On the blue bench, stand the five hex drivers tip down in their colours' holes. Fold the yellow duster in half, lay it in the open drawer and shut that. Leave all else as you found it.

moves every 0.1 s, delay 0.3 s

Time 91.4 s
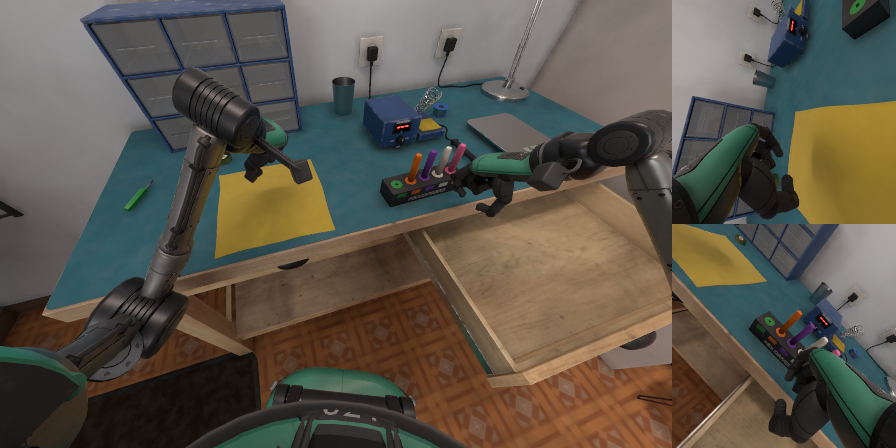C553 R566585328500600500448500585016t518525607i517568608m506543574r490540566l479539559e609578241 L458574341458590514467500406016t517474606i517431607m507456574r490460566l479461560e425589272 E505544

L460506497499475489500e450480492
L457505497501473488500e459485487
L457505496502473488500e474494483
L457505496503473489500e485501482
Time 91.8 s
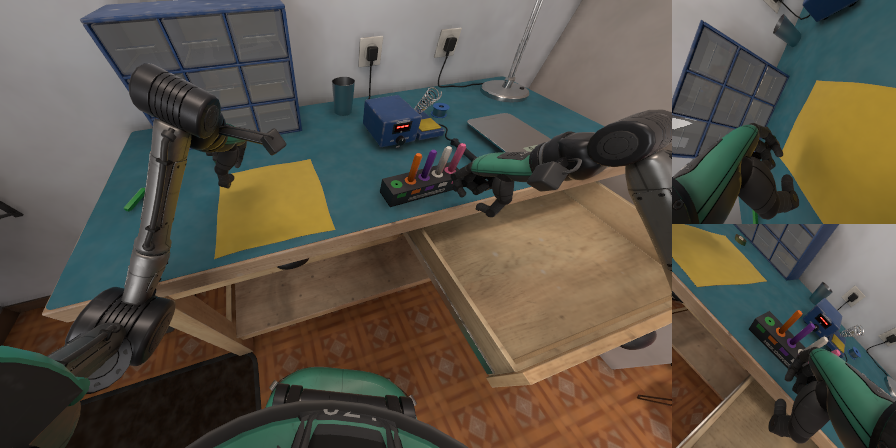C553 R566585328500600500448500585016t518525607i517568608m506543574r490540566l479539559e609578241 L440577339473596497508499400016t517474606i517431607m507456574r490460566l479461560e412585269 E505544

L457506495505473490500e492506481
L457506495506472490500e497509482
L457506495506472491500
L457506494507473491500
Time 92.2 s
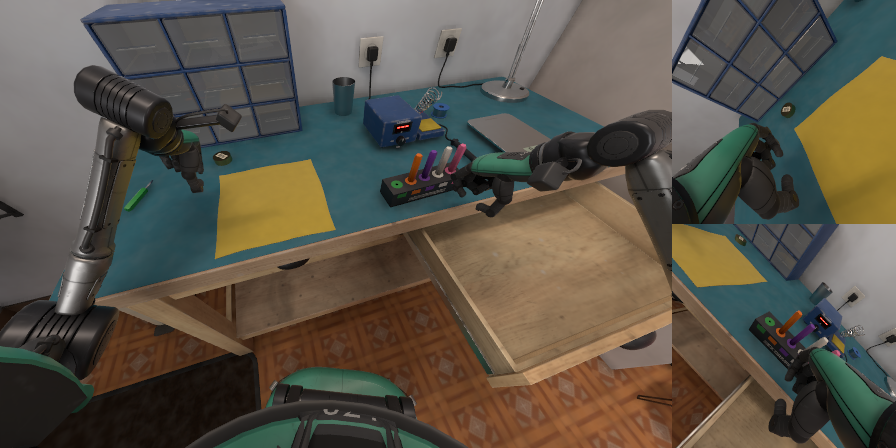C553 R566585328500600500448500585016t518525607i517568608m506543574r490540566l479539559e609578241 L424579337489599494542499409016t517474606i517431607m507456574r490460566l479461560e404585261 E505544

L458506494508473492500
L458506494509472494500
L458507494510472495500
L460507493510473496500
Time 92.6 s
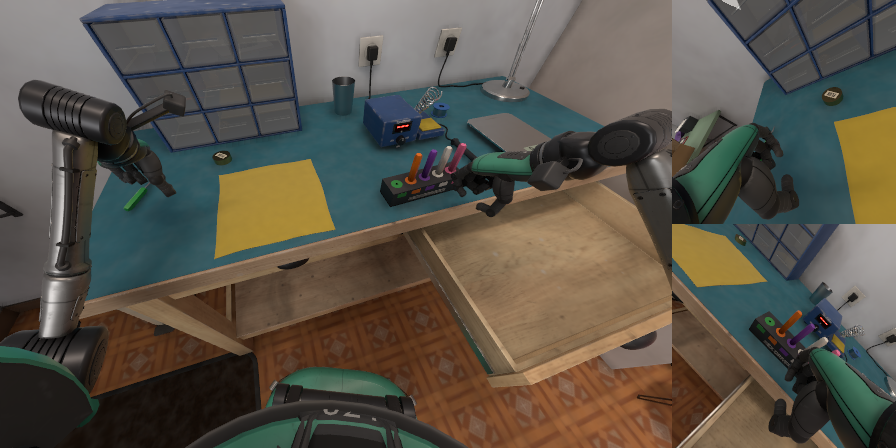C553 R566585327500600500448500585016t518525607i517568608m506543574r490540566l479539559e609578241 L407582335505600503574499433016t517474606i517431607m507456574r490460566l479461560e405589254 E505544

L463507493510475497500
L468505495509478498500
L472505496508481499500e503503495
L478504497506484499500
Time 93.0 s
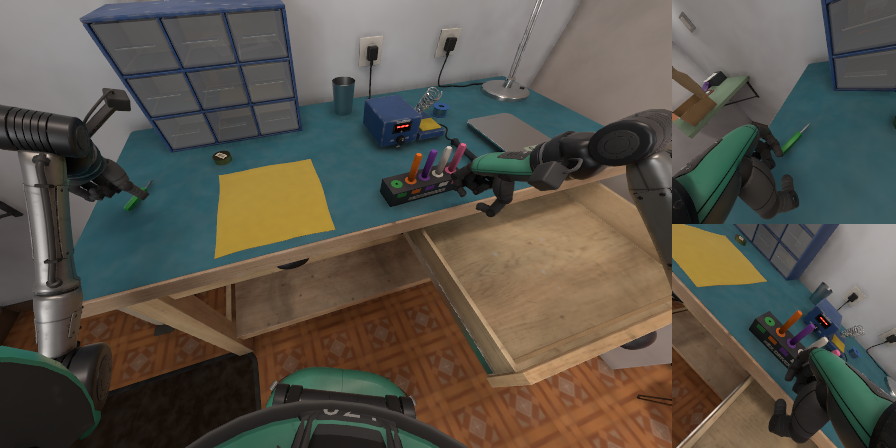C553 R566585327500600500448500585016t518525607i517568608m506543574r490540566l479539559e609578241 L388585333507597523596500472016t517474606i517431607m507456574r490460566l479461560e408593250 E505544

L483503497505488500500
L490502498503493500500
L496501499
L499500500500499501500
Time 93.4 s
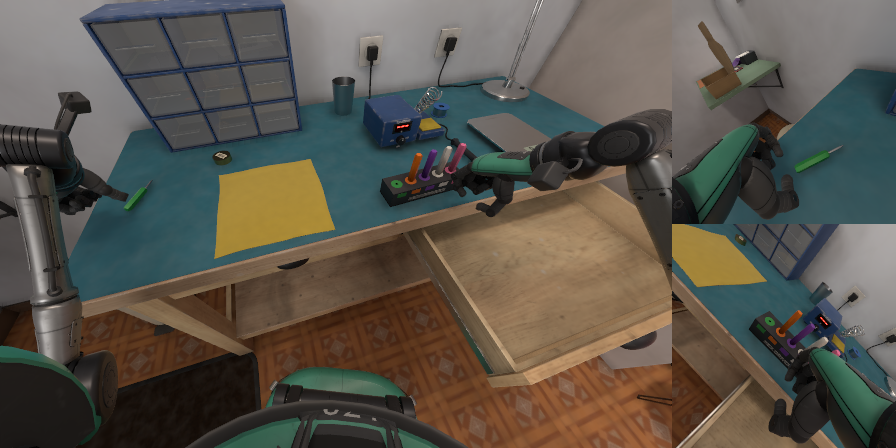C553 R566585327500600500448500585016t518525607i517568608m506543574r490540566l479539559e609578241 L377586332502594533600499495016t517474606i517431607m507456574r490460566l479461560e409594248 E505544

hold
hold
hold
hold
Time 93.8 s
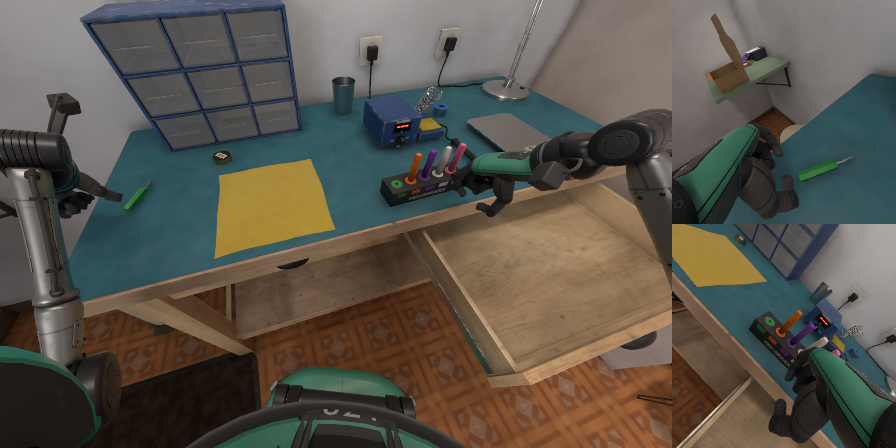C553 R566585327500600500448500585016t518525607i517568608m506543574r490540566l479539559e609578241 L376587332501594534600500498016t517474606i517431607m507456574r490460566l479461560e410594248 E505544

hold
L501499500
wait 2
L500502501
L501510506500502500500
L503518511500504500500
